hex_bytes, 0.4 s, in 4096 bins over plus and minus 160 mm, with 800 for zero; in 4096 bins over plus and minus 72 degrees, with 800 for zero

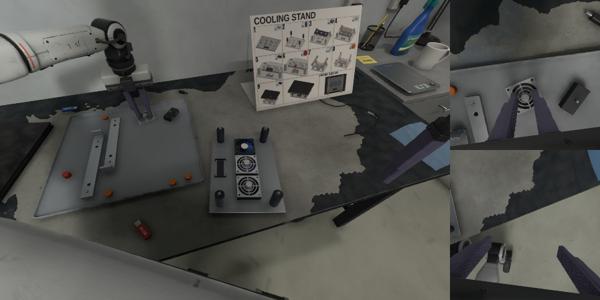R 366 300 162, 0 100 0, 97 0 -25, 128. L -287 447 517, 0 100 0, 96 0 26, 27. Base. Head 15 52. Camera 468, 0 78 62, 100 0 0

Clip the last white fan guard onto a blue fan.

8008008008008008000007FE8057A3800800800FFF800800800800800
